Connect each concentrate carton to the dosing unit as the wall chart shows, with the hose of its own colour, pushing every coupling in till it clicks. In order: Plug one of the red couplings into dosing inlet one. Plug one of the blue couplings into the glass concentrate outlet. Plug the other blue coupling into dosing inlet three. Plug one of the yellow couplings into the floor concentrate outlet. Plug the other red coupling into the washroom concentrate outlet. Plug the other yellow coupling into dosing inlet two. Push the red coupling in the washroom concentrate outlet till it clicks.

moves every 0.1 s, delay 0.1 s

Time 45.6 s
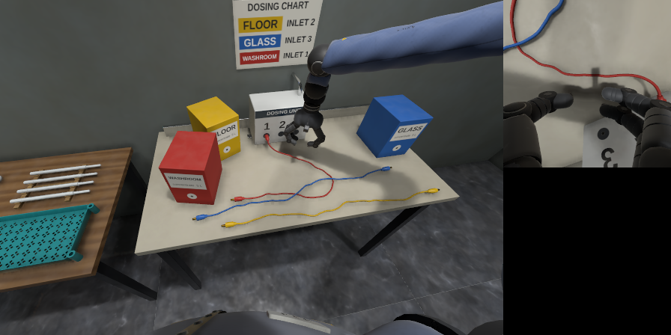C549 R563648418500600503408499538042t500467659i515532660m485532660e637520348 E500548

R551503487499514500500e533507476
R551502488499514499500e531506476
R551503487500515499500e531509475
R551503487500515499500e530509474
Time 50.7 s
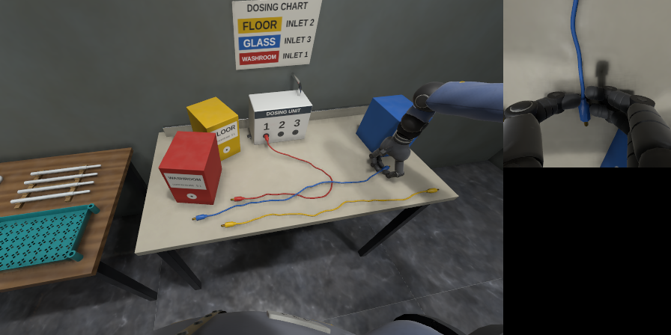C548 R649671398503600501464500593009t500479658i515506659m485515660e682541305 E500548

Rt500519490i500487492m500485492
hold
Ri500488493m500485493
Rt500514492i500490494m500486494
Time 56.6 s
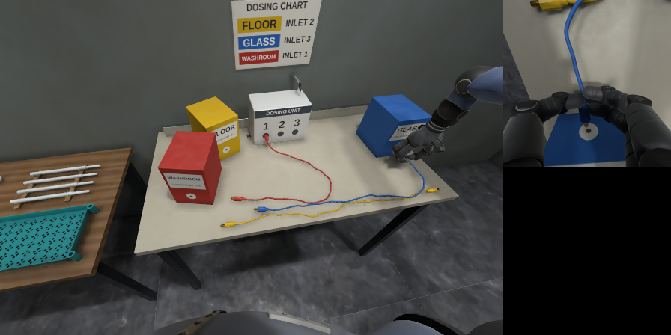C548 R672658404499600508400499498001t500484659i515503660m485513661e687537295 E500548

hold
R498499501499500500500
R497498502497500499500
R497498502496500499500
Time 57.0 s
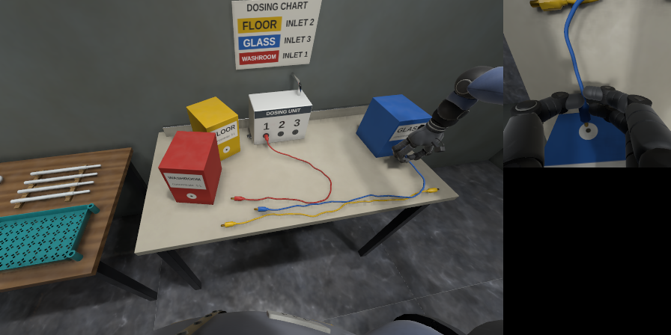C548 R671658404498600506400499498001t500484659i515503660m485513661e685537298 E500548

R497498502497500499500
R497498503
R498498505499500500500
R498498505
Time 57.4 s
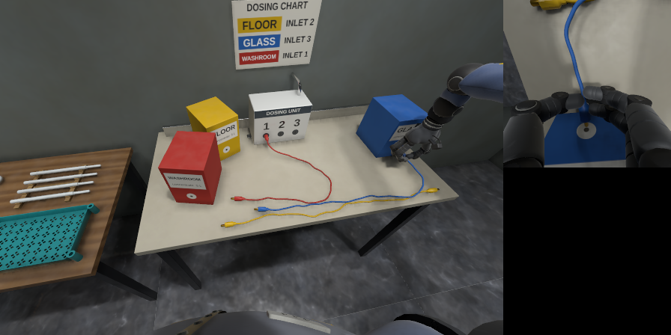C549 R671658405500600503400500498001t500484659i515503660m485513661e684536301 E500548

R498498506
R497497508
R496497510501500499500
R496498510502500495500t500510495i500493496m500490495
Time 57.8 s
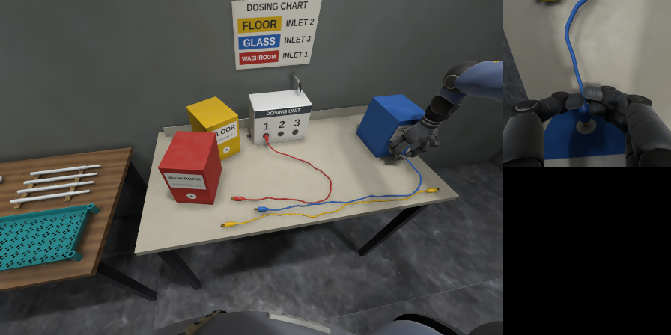C548 R670658408499600502400499498001t500484659i515503660m485513661e682536305 E500548

R497499508501500493500t500512493i500491495m500488494
R497498507500499501500t500514492i500490494m500487493
R497497507498499509500t500516491i500489493m500486492
R497498507499500504500t500517489i500488492m500484491
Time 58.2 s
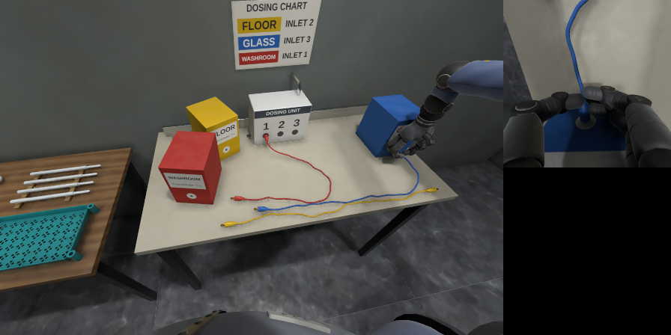C548 R670659411503600503400503498001t500484659i515502660m485513661e681536308 E500548

R497498506501500495500t500519488i500486491m500483490
R498497501501499496500
R499497497500499501500
R499497497
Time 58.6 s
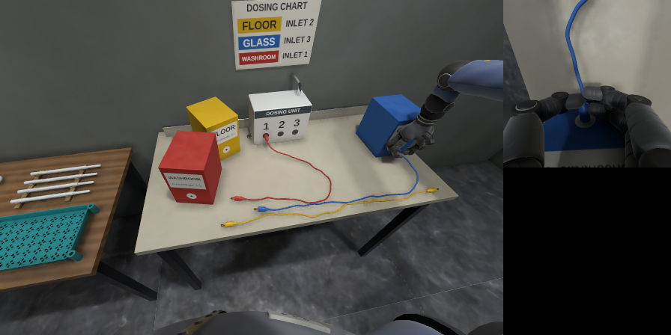C548 R670659412502600503400502498001t500484659i515502660m485512661e680536308 E500548

R499497498500500501500
Rt500517490i500488492m500485492
Rt500519488i500486491m500484491
Rt500518488i500487491
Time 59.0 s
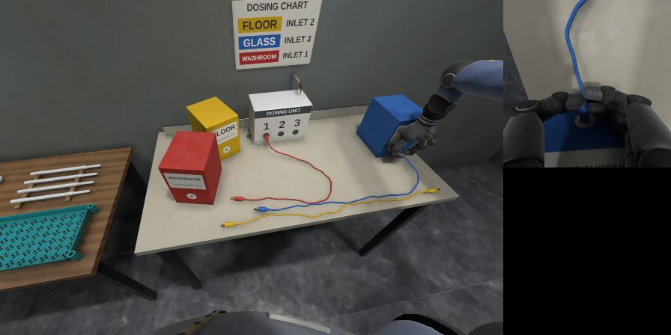C549 R670658411500600503400500498000t500484659i515502660m485512661e681537306 E500548

Rt500510492i500497495m500492494
Rt500496498i500515500m500508498
Rt500484500i500521500m500516499
Rt500482501i500528501m500518500
R499498498500500500500t500484502m500515501
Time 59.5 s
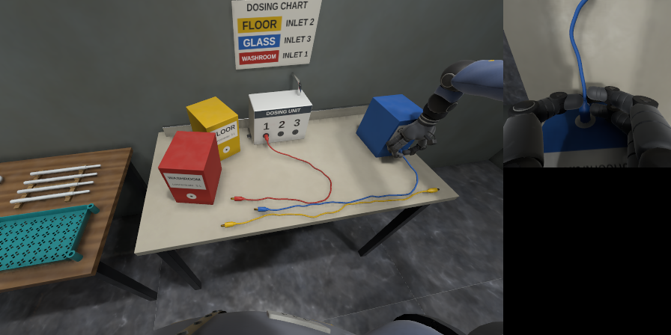C549 R670658411500600503400500498021t500476658i515517659m485521660e681536306 E500548

Rt500494500i500511500m500507500
Rt500499500
R499498499
Rt500501500
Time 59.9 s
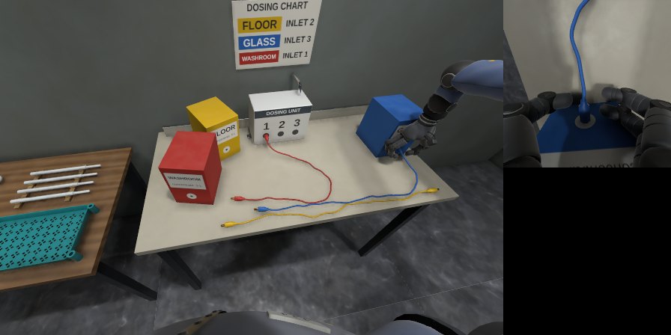C549 R670659411499600503400500498043t500466659i515532660m485532660e681537306 E500548

hold
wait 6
R499497499
R499496498
R498492496
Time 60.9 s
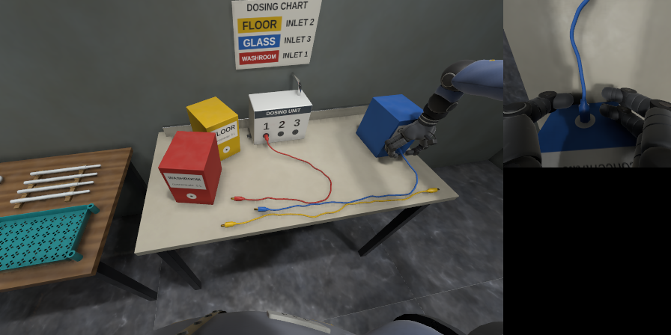C549 R670658411500600503400500498042t500467659i515532660m485532660e681536306 E500548

R497486492500499500500e501494497
R492481487500498500500
R485478483500496500500
R474481480499493500500
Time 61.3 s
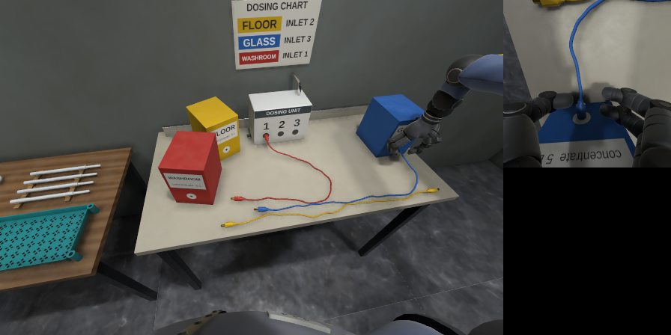C549 R668652407499600503400500496042t500467659i515532660m485532660e683534303 E500548

R465484479499490500500
R457490478499488500500
R452494478500487500500e500497499
R451498479500487501500e498495502
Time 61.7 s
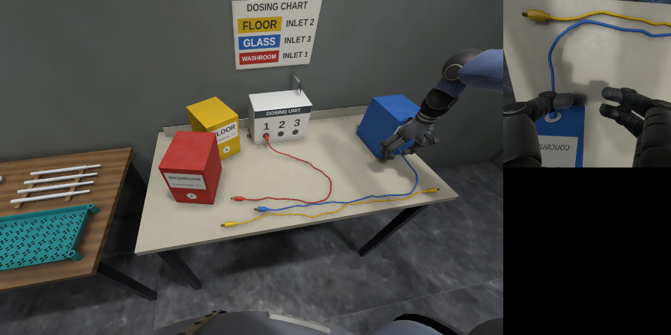C548 R649647397500600503403501478042t500467659i515532660m485532660e685531297 E500548

R450500480499486501500e498498504
R450501480499486501500e496501508
R450502481499486501500e494499511
R449502481499486501500e493498513
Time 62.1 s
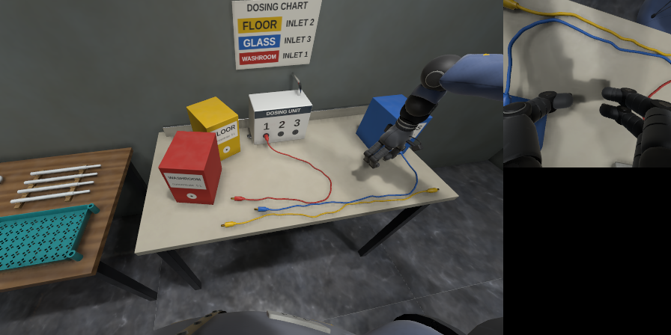C548 R630648389499600503408500460042t500467659i515532660m485532660e684530299 E500548

R450501480500486500500e492499514
R450501481500487500500e491499516
R450502481499487501500e489498518
R450503481499486501500e488499520
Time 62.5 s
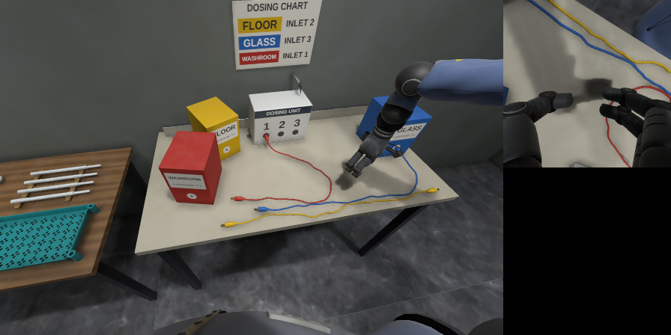C548 R609649381499600503418501442042t500467659i515532660m485532660e680529305 E500548

R450503481499486501500e486499522
R450502481500486501500e482496524
R449502480500486501500
R449502480500486501500
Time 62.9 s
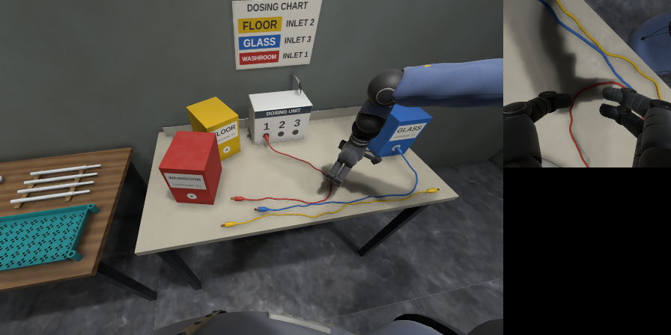C548 R587651373499600502433501426042t500467659i515532660m485532660e673526316 E500548

R450502481499486501500
R451502481499487501500e474498529
R451503481500487501500e472497529
R450503481500486501500e469500530
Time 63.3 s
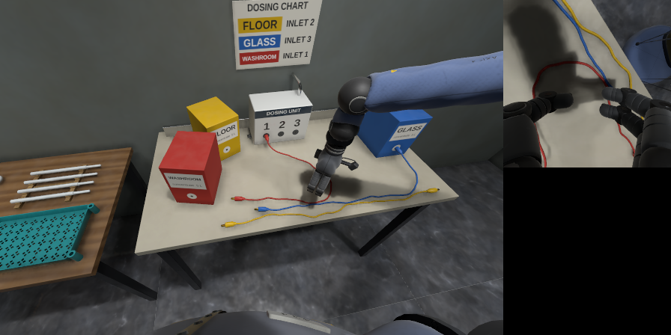C548 R563653364498600502452500412042t500467659i515532660m485532660e658525333 E500548

R450503481500486500500e465503532
R450502481500486500500e464501531
R450503480499487501500e460503530
R451505481499487501500e459505529
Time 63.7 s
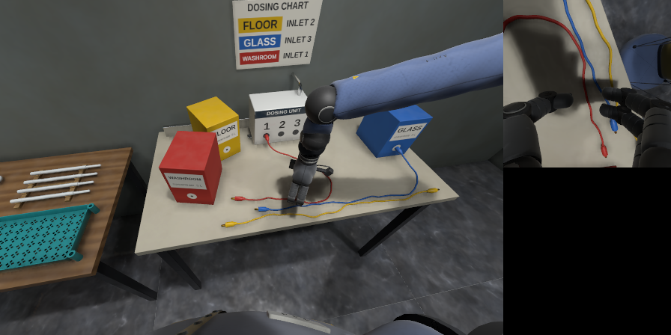C549 R544654357498600501469500405042t500467659i515532660m485532660e644524345 E500548

R453507482500487501500e459507527
R459510484500488501500e462509523
R466512486500490501500
R476514491500494501500
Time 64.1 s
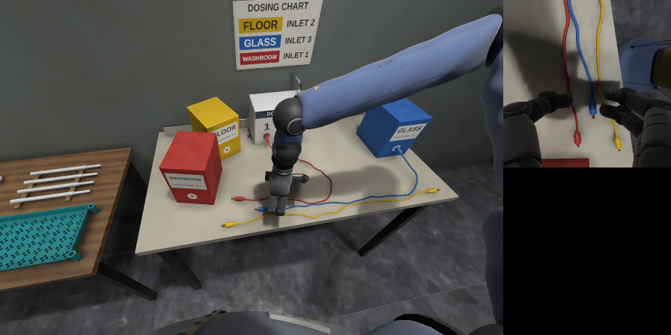C549 R525659350498600500487500401042t500467659i515532660m485532660e625526357 E500548

R486515494500497500500
R494509497500498500500
R498503498
hold
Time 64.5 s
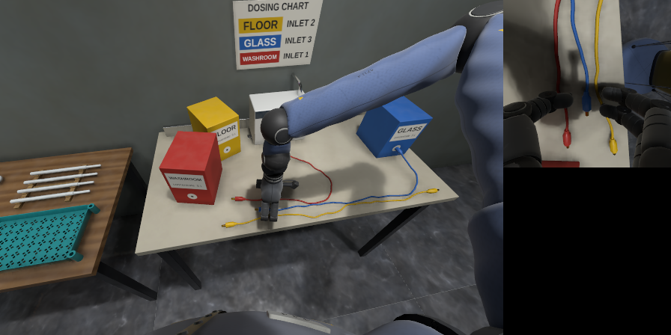C549 R520664348498600500492500400042t500467659i515532660m485532660e617531362 E500548

hold
R498500501t500505500i500496500m500496500
R498502504t500506500i500495500m500495500
R499504504500499500500m500495500
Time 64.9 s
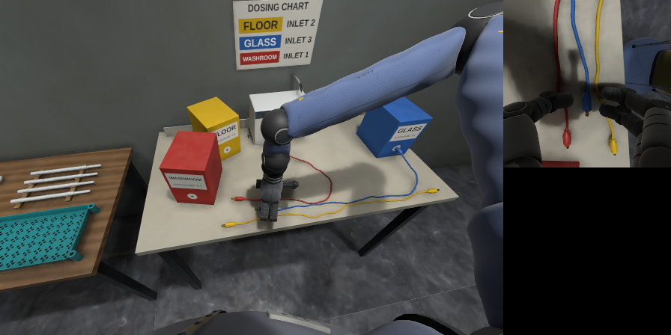C549 R520664349498600500492500400039t500469659i515530660m485530660e617532362 E500548

R499505503t500503500i500495500m500496500
R499507502t500499500i500499500m500499500
R499508501t500505497i500495498m500495498
R499508501t500500499i500499500m500499500
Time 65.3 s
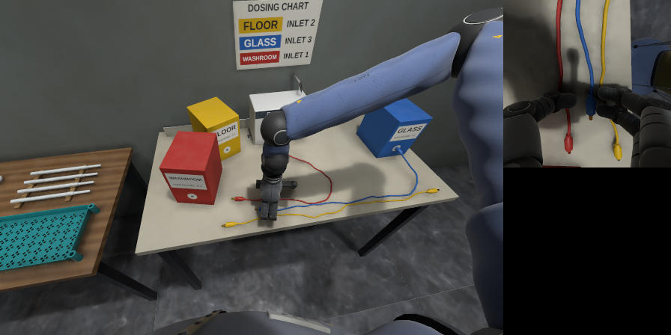C549 R520668350498600500493500400031t500472659i515526660m485526660e617534363 E500548

R499507502t500506497i500494498m500494498
R499505505t500506498i500493498m500493498
R499503507t500507498
R500502505t500497503i500503503m500504502
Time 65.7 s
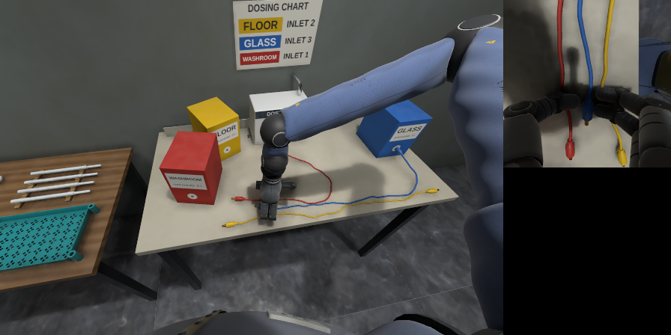C548 R520670352498600499493499400017t500480655i515520656m485519658e616537363 E500548

hold
R499501501501499501500t500494503i500506505
Ri500506505
Ri500506506
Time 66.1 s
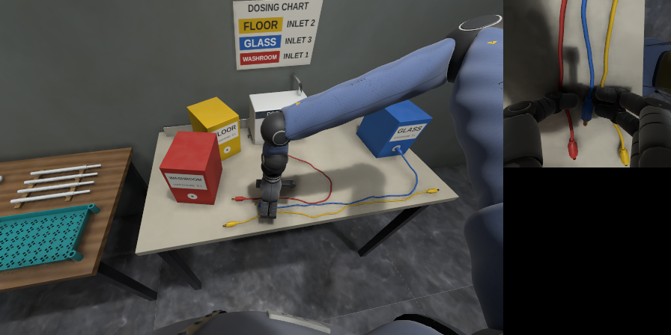C548 R520670353497600499494499400025t500475659i515522657m485523660e617537363 E500548

R499502498501501500500t500506500i500501504m500497500
R499502497501504500500i500498503m500495500e500500500
R498503497501506500500i500498502e501502500
R497503497501508500500t500504500i500498502m500495500
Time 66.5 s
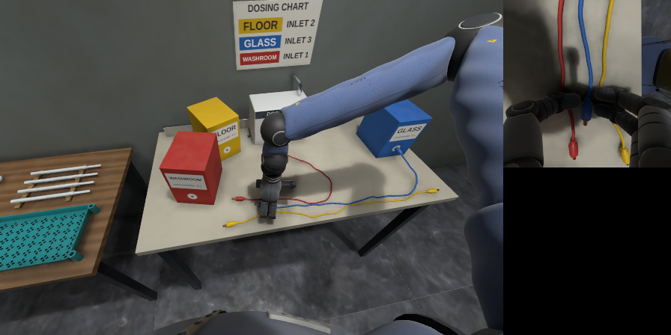C548 R520670353498600500490499401019t500479659i515520658m485521660e616536363 E500548

R497502497501508500500i500498503m500495500
Rt500503500i500499503
R498502498500502501500t500503500i500499503m500496501
Rt500499500i500498503m500500501
